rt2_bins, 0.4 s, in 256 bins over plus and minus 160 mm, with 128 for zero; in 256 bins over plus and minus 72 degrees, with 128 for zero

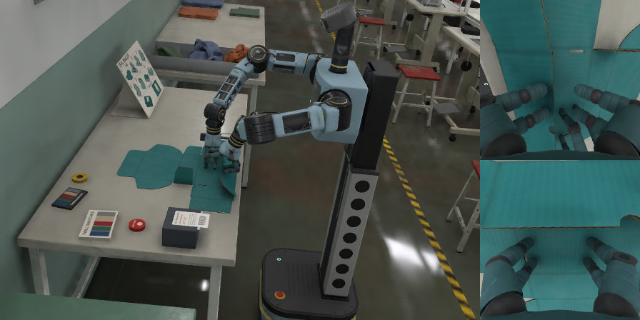R 492 -54 797, 0 0 -100, 0 100 0, 76, tips 18 -46 131, 19 46 131, -19 46 131, -19 -45 131. L 453 68 825, 40 0 -92, 92 0 40, 32, tips 19 25 109, 19 -23 108, -19 -23 108, -19 25 109. Base. Camera 362 1748 1807, 1 -88 -48, -99 -5 8

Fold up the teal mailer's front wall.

0 130 128 128 128 128 128 117 128 128 128 128 128 128 128 128 128 128 128 128 84 139 170 121 134 146 139 128 133 133 128 124 131 128 119 134 128 134 133 128 128 128
